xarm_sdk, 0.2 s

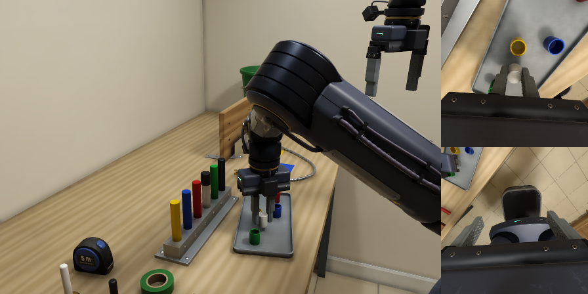R 372 60 342, 0 0 -100, 0 -100 0, 110. L 487 290 39, 0 0 -100, -21 -98 0, 23. Camera -122 700 480, 84 -42 -34, -45 -89 -1
right.set_servo_cartesian([372.4, 60.4, 341.9, 179.9, 0.1, 0.0])
right.set_gripper_position(850)
left.set_servo_cartesian([487.3, 290.0, 39.0, 179.8, 0.0, -12.1])
left.set_gripper_position(177)

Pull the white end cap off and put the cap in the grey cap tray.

right.set_servo_cartesian([372.3, 60.3, 342.0, 180.0, 0.1, 0.0])
left.set_servo_cartesian([487.8, 289.5, 27.0, 180.1, -0.3, -11.7])
left.set_gripper_position(7)
